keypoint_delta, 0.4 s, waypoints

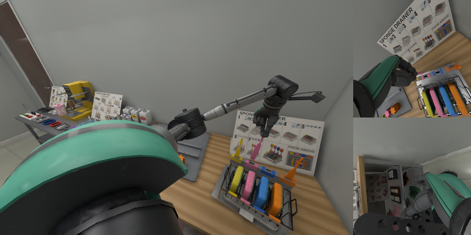R 149 719 -264, 11 9 99, 71 69 -14, 96, tips 15 -12 123, 21 106 124, 4 106 125, -13 107 122, -28 104 102. L 376 331 417, -15 94 -30, -43 -33 -84, 0, tips 17 -47 123, 24 -54 126, 6 -47 124, -10 -42 57, -22 -42 52. Base. Head 63 28. Camera 1420, -2 49 87, 100 4 0

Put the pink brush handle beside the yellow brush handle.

R500500500t500500500i500500500m500500500r500500500l500500500 L489500491496498496504501501t499498499i499504498m500499500r499500499l500500499 E499500
